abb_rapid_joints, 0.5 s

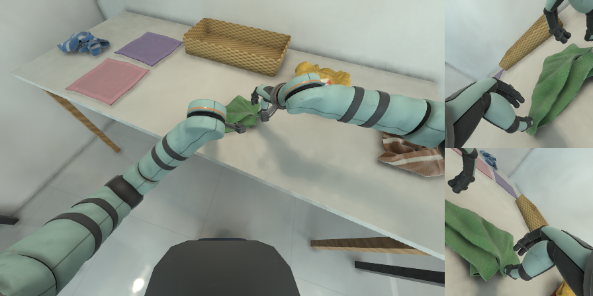R joints 78 61 -66 112 59 -67 79, 596 -119 72, 19 7 -98, 92 34 20, 29, tips 13 18 105, 17 60 106, 4 60 105. L joints 54 13 -36 113 46 -138 106, 539 38 68, 20 3 -98, -97 -15 -20, 28, tips 13 -18 105, 18 -59 105, 3 -60 105. Torso joints 152. Base. Head 0 45. Camera 201 -1 466, 51 0 -86, 0 -100 0
T_ROB_R: MoveAbsJ [78.2,60.9,-65.5,111.8,58.6,-66.6,79.0], vmax, fine, tool0;
T_ROB_R: g_MoveTo 29.1;
T_ROB_R: Set_thumb [13.0,18.4,104.8];
T_ROB_R: Set_index [17.5,60.0,105.7];
T_ROB_R: Set_middle [3.5,60.4,105.4];
T_ROB_L: MoveAbsJ [54.0,13.1,-35.5,113.3,45.7,-138.3,106.3], vmax, fine, tool0;
T_ROB_L: g_MoveTo 28.4;
T_ROB_L: Set_thumb [12.8,-18.4,104.5];
T_ROB_L: Set_index [17.8,-59.3,105.1];
T_ROB_L: Set_middle [3.2,-59.6,104.7];
Set_torso [152.1];
Set_base [0.0,0.0,0.0];
Set_head [-0.1,44.7];

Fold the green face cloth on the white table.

T_ROB_R: MoveAbsJ [79.0,62.8,-66.7,107.6,65.6,-55.7,60.8], vmax, fine, tool0;
T_ROB_R: g_MoveTo 28.5;
T_ROB_R: Set_thumb [12.9,18.6,104.8];
T_ROB_R: Set_index [17.5,59.9,105.7];
T_ROB_R: Set_middle [3.5,59.4,105.4];
T_ROB_L: MoveAbsJ [54.6,12.6,-36.7,111.8,44.6,-137.0,106.6], vmax, fine, tool0;
T_ROB_L: g_MoveTo 27.9;
T_ROB_L: Set_thumb [12.7,-19.0,104.5];
T_ROB_L: Set_index [17.8,-59.0,105.1];
T_ROB_L: Set_middle [3.2,-59.6,105.7];
Set_base [0.1,0.1,0.0];
Set_head [0.1,44.6];
